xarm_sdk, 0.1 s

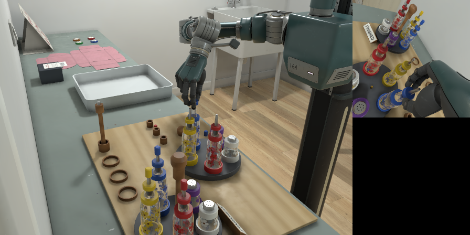R 482 -42 203, -1 0 -100, 82 57 -1, 20, tips 15 28 124, 23 63 125, 6 63 125, -10 42 56, -22 42 51. Base. Camera 930 747 621, -39 -79 -47, -90 44 0
arm.set_servo_cartesian([482.5, -42.2, 203.2, -179.6, -0.2, 124.8])
arm.set_gripper_position(177)
arm.move_thumb(15.2, 28.1, 123.7)
arm.move_index(23.2, 63.0, 125.4)
arm.move_middle(5.6, 63.1, 124.9)
arm.move_ring(-10.3, 42.0, 56.3)
arm.move_little(-21.9, 41.6, 51.1)
base.move(0.0, 0.0, 0.0)

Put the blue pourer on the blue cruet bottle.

arm.set_servo_cartesian([482.5, -41.3, 197.8, -179.6, -0.2, 124.8])
arm.set_gripper_position(45)
arm.move_thumb(17.1, 47.2, 117.3)
arm.move_index(21.7, 52.7, 122.2)
arm.move_middle(5.8, 54.3, 121.3)
arm.move_ring(-10.5, 42.2, 56.2)
arm.move_little(-21.3, 40.8, 51.5)
